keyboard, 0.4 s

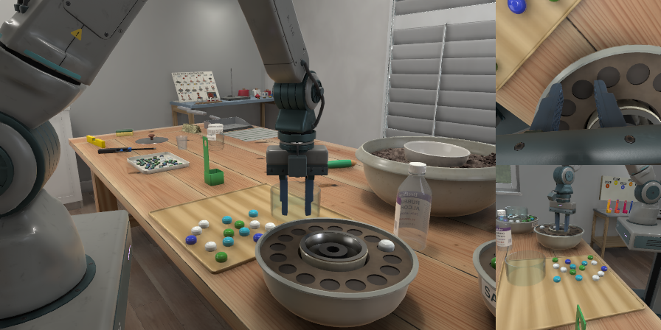R 87 274 663, 1 100 0, 100 0 -9, 33. Camera 398, -1 27 96, 100 2 0

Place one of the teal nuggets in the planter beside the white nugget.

> a81 f22 w49 e4
